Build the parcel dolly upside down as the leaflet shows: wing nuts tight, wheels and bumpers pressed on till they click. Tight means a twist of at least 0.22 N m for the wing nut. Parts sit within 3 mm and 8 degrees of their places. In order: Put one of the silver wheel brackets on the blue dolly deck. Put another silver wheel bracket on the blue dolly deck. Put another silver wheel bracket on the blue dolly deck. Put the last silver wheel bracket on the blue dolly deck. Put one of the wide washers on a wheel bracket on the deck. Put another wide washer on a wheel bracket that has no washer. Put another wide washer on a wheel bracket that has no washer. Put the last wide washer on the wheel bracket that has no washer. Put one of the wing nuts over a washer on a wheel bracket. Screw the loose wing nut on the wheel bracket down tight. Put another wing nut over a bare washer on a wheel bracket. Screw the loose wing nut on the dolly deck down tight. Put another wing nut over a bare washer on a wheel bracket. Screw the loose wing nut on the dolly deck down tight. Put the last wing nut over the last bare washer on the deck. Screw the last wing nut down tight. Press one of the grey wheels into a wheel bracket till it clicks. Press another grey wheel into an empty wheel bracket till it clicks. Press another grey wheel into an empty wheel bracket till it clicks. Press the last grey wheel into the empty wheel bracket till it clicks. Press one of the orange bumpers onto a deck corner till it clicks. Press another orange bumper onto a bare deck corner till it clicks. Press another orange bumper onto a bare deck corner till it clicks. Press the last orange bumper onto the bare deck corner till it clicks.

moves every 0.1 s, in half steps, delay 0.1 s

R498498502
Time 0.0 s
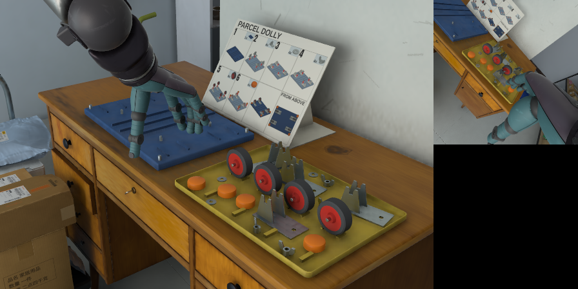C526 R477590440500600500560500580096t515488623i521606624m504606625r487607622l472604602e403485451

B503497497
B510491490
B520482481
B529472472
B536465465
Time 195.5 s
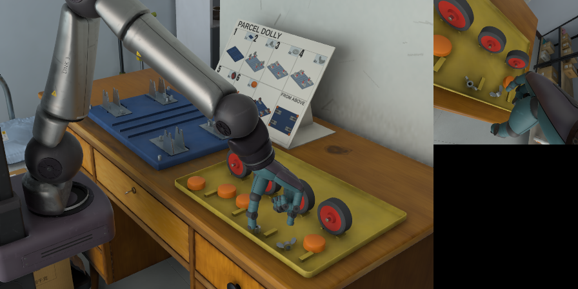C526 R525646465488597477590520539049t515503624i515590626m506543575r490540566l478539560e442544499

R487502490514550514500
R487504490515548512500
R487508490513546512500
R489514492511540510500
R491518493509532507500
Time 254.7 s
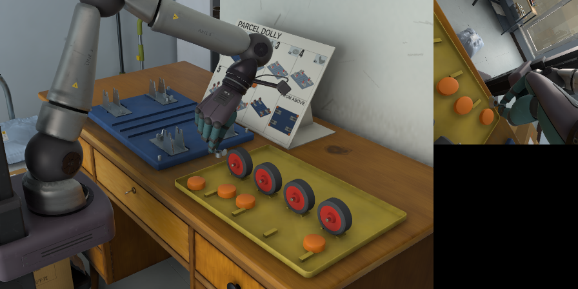C526 R496634523477597511450498414000t515538624i517552626m506545562r490543556l478542551e440551530

R447498580500448502500
R449498580498448500500
R449498580498448500500
R447500580500448500500
R447500580500448500500
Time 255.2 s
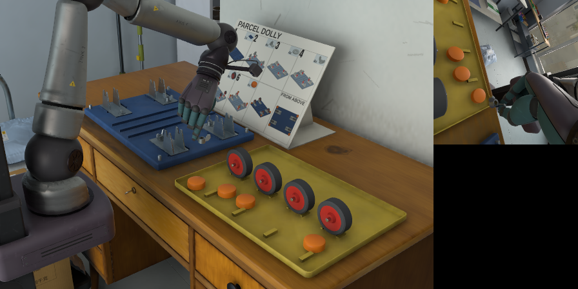C526 R486634539474597501483496401000t515538624i517552626m506545562r490543556l478542551e430548530

R447500580500448500500
R447500580500448500500
R447500580500448500500
R447498580500448500500
R447498580498448500500
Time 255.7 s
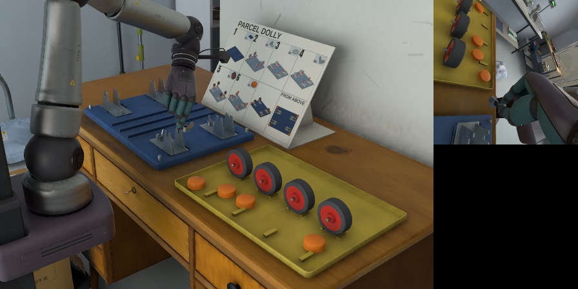C526 R475634555475597491519496402000t515538624i517552626m506545562r490543556l478542551e424547530

R445498579498448500500
R445500577498448500500
R445500577500448500500
R445500577500448500500
R445500579500448500500
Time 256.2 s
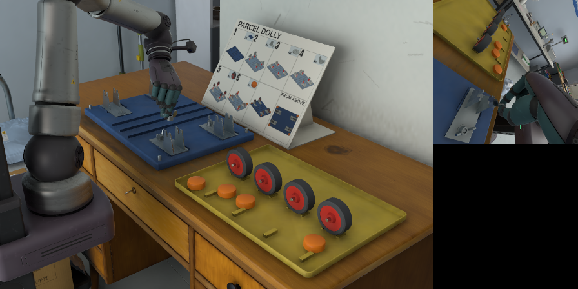C526 R465634571481596482553495415000t515538624i517552626m506545562r490543556l478542551e419548532

R445500579500448500500t503509497
R445500579500448498500
R445500577500448498500
R445500577500448498500
R445502577500448500500
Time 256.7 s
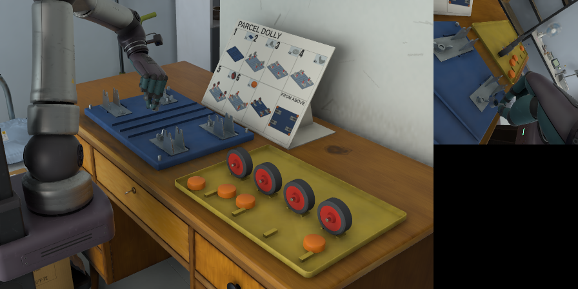C526 R454634586489596475579494439000t516538624i517552626m506545562r490543556l478542551e414549536

R445504577500448500500
R445506577500448500500
R445508577502448498500
R445510575502448498500
R443512575502448498500
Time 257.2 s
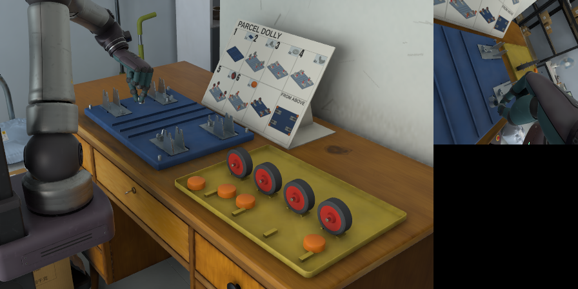C526 R444636602499596473595493471000t516538624i517552626m506545562r490543556l478542551e410552540

R445516575500448498500
R445520577500448500500
R445530575500448500500
R446540573502448500500
R453552564502454498500
